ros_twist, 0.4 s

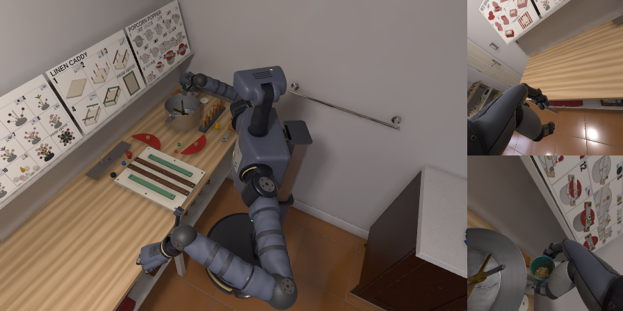R 338 -660 1064, -3 -46 -89, 70 -65 31, 46, tips 15 15 124, 24 75 125, 6 76 126, -10 43 56, -22 42 51. L 431 399 1124, 0 0 -100, -100 0 0, 33, tips 14 -23 124, 23 -70 125, 6 -71 125, -10 -40 66, -22 -39 60. Base. Camera 274 784 2090, -12 -65 -75, -99 10 7

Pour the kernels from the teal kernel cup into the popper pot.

right_twist: {linear: {x: 0.009, y: 0.015, z: -0.041}, angular: {x: -0.58, y: 0.38, z: 0.00}}
right_gripper: {position: 0.030}
right_thumb: {thumb_x: 0.000, thumb_y: 0.000, thumb_z: 0.000}
right_index: {index_x: 0.000, index_y: 0.000, index_z: 0.000}
right_middle: {middle_x: 0.000, middle_y: 0.000, middle_z: 0.000}
right_ring: {ring_x: 0.000, ring_y: 0.000, ring_z: 0.000}
right_little: {little_x: 0.000, little_y: 0.000, little_z: 0.000}
left_twist: {linear: {x: 0.000, y: 0.000, z: 0.000}, angular: {x: 0.00, y: 0.00, z: 0.00}}
left_gripper: {position: 0.033}
left_thumb: {thumb_x: 0.000, thumb_y: 0.000, thumb_z: 0.000}
left_index: {index_x: 0.000, index_y: 0.000, index_z: 0.000}
left_middle: {middle_x: 0.000, middle_y: 0.000, middle_z: 0.000}
left_ring: {ring_x: 0.000, ring_y: 0.000, ring_z: 0.000}
left_little: {little_x: 0.000, little_y: 0.000, little_z: 0.000}
cmd_vel: {linear: {x: 0.000, y: 0.000}, angular: {z: 0.000}}
